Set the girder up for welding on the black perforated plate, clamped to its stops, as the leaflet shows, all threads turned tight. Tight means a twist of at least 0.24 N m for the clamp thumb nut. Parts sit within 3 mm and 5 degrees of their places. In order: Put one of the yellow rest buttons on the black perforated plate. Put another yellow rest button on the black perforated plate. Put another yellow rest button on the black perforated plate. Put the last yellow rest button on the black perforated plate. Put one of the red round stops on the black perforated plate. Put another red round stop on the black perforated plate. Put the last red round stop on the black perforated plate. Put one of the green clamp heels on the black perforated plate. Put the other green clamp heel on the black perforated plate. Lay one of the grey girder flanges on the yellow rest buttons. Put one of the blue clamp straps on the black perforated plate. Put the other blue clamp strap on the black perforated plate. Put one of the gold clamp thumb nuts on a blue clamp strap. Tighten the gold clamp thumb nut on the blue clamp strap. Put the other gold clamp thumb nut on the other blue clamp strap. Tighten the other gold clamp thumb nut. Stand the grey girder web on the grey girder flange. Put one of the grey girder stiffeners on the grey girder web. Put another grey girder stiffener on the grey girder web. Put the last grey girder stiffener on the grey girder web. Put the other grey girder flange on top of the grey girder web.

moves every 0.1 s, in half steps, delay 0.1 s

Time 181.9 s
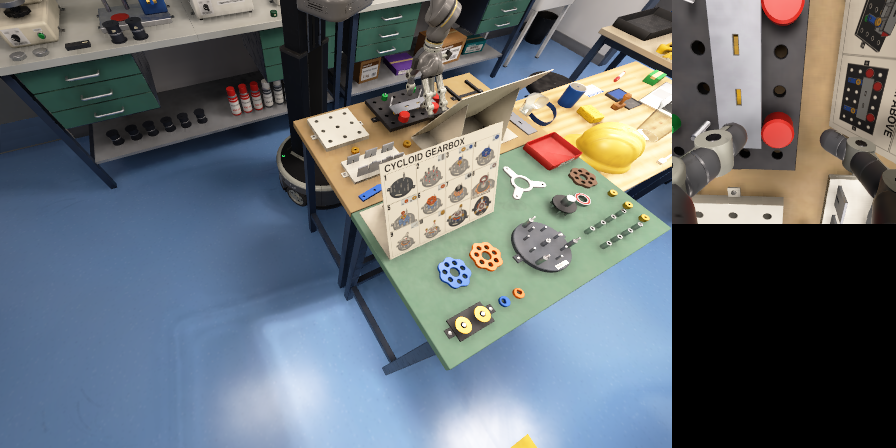C557 R586658502500600500545500411066t500455676i530625657m500543679r470625657e569512562

Rt500469504m500530503
Rt500458499m500539499
Rt500465496m500532496
Rt500480496
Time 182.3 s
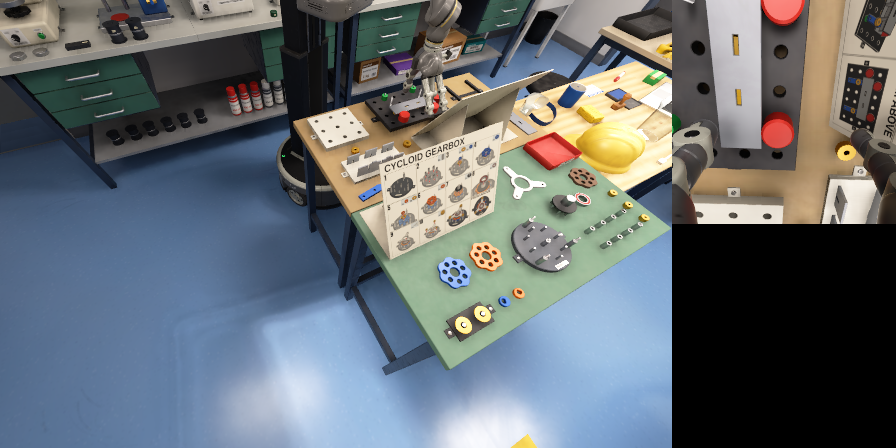C557 R586658502500600500545500411144t500416679i530625657m500583680r470625657e569512562

Rm500508498
Rt500497499
Rt500499499m500501500
R496494499t500508499m500490500
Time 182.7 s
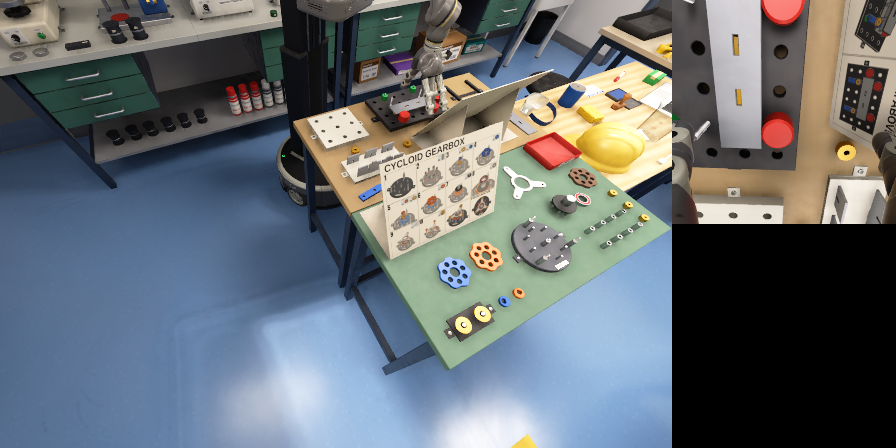C557 R586658502500600500545500411152t500408676i530625657m500591678r470625657e569512562

R487482494t500511499m500487500
R468478484t500511500m500489500
R448484472t500509500m500489500
R437492457502500502500t500508500m500488500
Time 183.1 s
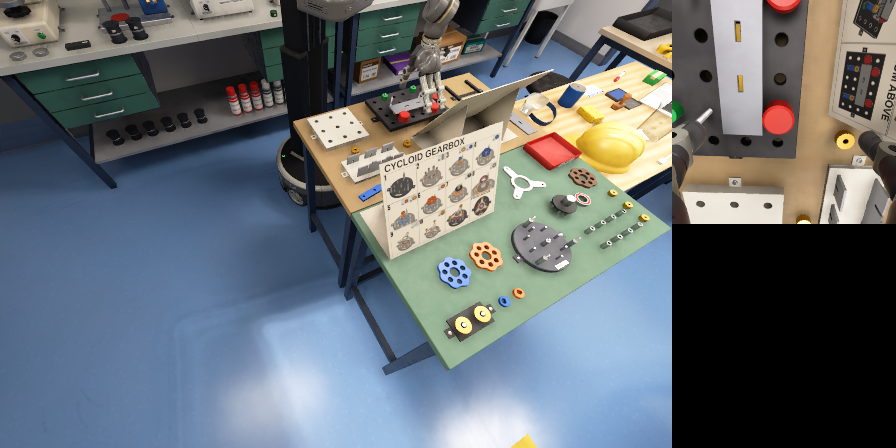C557 R579655499500600500545499411132t500421676i530625657m500576678r470625657e565509560

R442496444t500507500m500489500
R454498430t500506500m500489500
R468500419t500507499m500488500
R480500410t500507499m500488500e502534449
